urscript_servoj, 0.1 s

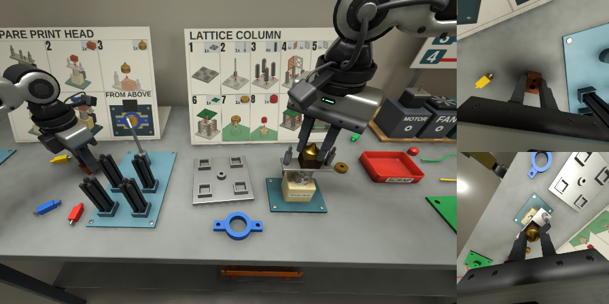R joints 121 33 -110 107 -66 81 99, 402 -108 145, 0 0 -100, 52 85 0, 26. L joints 90 74 -96 99 89 -84 3, 422 398 20, 0 0 -100, -38 -92 0, 26. Torso joints 369. Base. Head 7 43. Camera 122 10 387, 72 9 -69, 12 -99 0
servoj([2.1081, 0.5681, -1.9153, 1.8700, -1.1530, 1.4118, 1.7352]) # right
rq_move(195) # right
servoj([1.5685, 1.2833, -1.6789, 1.7210, 1.5550, -1.4593, 0.0438]) # left
rq_move(195) # left
set_torso([0.369])
set_base([0.000, 0.000, 0.0000])
set_head([0.1189, 0.7585])

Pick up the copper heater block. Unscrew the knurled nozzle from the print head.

servoj([2.0633, 0.5834, -1.8467, 1.8661, -1.1798, 1.4630, 1.2268]) # right
rq_move(255) # right
servoj([1.5715, 1.2847, -1.6776, 1.7240, 1.5546, -1.4631, 0.0456]) # left
rq_move(255) # left
set_torso([0.368])
set_base([0.000, 0.000, 0.0001])
